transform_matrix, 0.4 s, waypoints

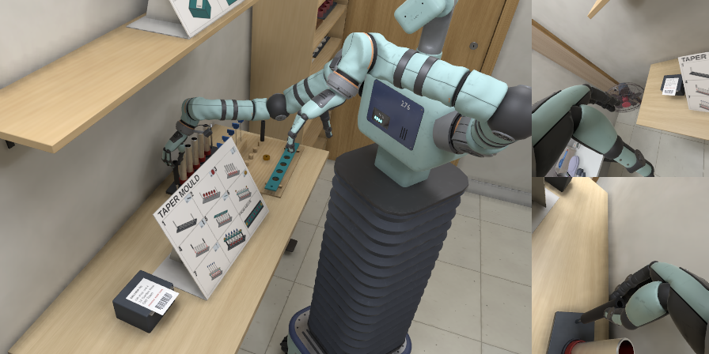R 533 -478 136, 0 0 -100, 99 11 0, 10, tips 13 27 104, 18 49 105, 3 50 105. L 440 113 551, 0 0 -100, -100 0 0, 81, tips 13 10 103, 18 -89 104, 3 -90 105. Base. Camera 949 743 1067, -43 -67 -61, -86 51 5
right matrix: -0.111 0.994 -0.004 0.533 0.994 0.111 0.004 -0.478 0.004 -0.003 -1.000 0.136; gripper: 0.010; thumb: 0.013 0.027 0.104; index: 0.018 0.049 0.105; middle: 0.003 0.050 0.105
left matrix: 0.001 -1.000 -0.003 0.440 -1.000 -0.001 0.004 0.113 -0.004 0.003 -1.000 0.551; gripper: 0.081; thumb: 0.013 0.010 0.103; index: 0.018 -0.089 0.104; middle: 0.003 -0.090 0.105
base: 0.000 0.000 0.000

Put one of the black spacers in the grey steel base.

right matrix: -0.110 0.994 -0.001 0.533 0.994 0.110 0.002 -0.477 0.002 -0.001 -1.000 0.103; gripper: 0.000; thumb: 0.014 0.037 0.101; index: 0.017 0.042 0.103; middle: 0.004 0.046 0.103
